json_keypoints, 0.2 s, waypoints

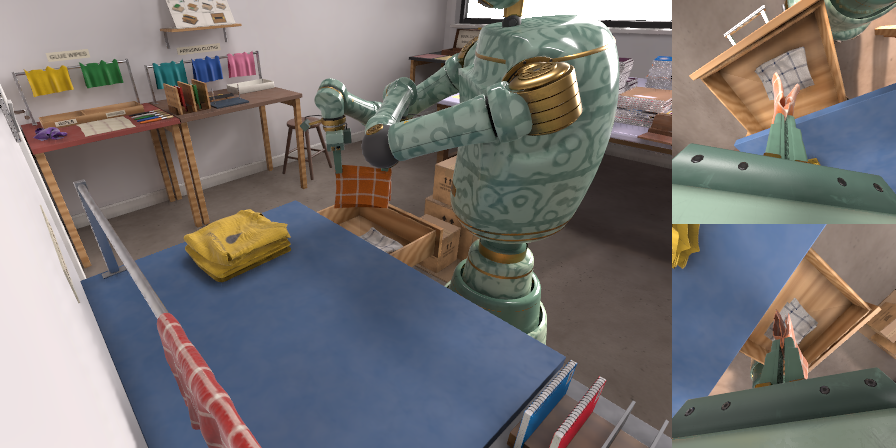R 465 -126 928, -6 0 -100, 7 -100 0, 4. L 329 -138 929, 18 1 -98, -7 100 -1, 2. Base. Camera 356 978 1376, 10 -86 -50, -100 -9 -4
{"right": {"points": [472.9, -125.7, 1048.0, 464.3, -113.8, 928.3, 466.0, -138.1, 928.2]}, "left": {"points": [308.1, -138.7, 1046.6, 328.5, -127.0, 928.4, 330.1, -148.9, 928.6]}, "base": [0.0, 0.0, 0.000]}

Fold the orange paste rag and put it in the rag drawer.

{"right": {"points": [473.1, -125.0, 1048.9, 464.5, -112.1, 929.1, 466.4, -138.3, 929.1]}, "left": {"points": [307.1, -139.2, 1046.1, 328.2, -128.4, 928.1, 329.7, -148.4, 928.2]}, "base": [-0.1, 0.0, -0.001]}
